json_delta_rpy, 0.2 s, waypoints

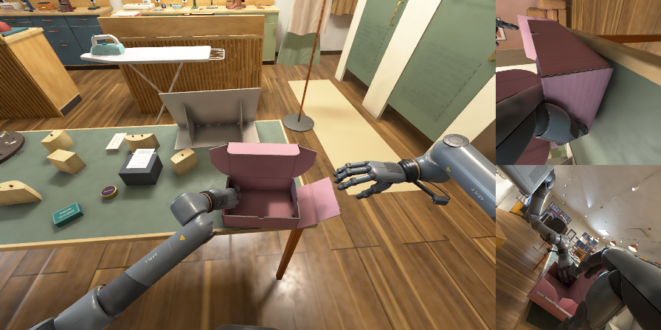R 499 -288 156, 2 59 -81, -2 81 59, 84, tips 16 -2 123, 28 95 124, 6 100 124, -17 100 121. L 550 106 32, 76 18 -62, -14 98 11, 4, tips 21 -46 123, 25 -67 123, 6 -67 123, -14 -67 120. Base. Head 3 46. Camera 129 4 626, 70 3 -72, 5 -100 0

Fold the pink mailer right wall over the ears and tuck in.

{"right": {"position": {"x": 13.7, "y": -13.2, "z": -13.9}, "rotation": {"roll": 1.7, "pitch": -2.4, "yaw": -2.5}, "grip": 0.64, "thumb": {"thumb_x": 0.0, "thumb_y": 12.0, "thumb_z": 0.0}, "index": {"index_x": -1.0, "index_y": -13.0, "index_z": 0.0}, "middle": {"middle_x": 0.0, "middle_y": -12.0, "middle_z": 0.0}, "ring": {"ring_x": 1.0, "ring_y": -11.0, "ring_z": 0.0}}, "left": {"position": {"x": 0.9, "y": 1.6, "z": -5.9}, "rotation": {"roll": 0.2, "pitch": -2.0, "yaw": -0.2}, "grip": 0.00, "thumb": {"thumb_x": 1.0, "thumb_y": -24.3, "thumb_z": -12.2}, "index": {"index_x": -1.0, "index_y": 9.2, "index_z": -1.8}, "middle": {"middle_x": 0.0, "middle_y": 3.2, "middle_z": -1.4}, "ring": {"ring_x": 0.0, "ring_y": 2.6, "ring_z": -0.4}}}
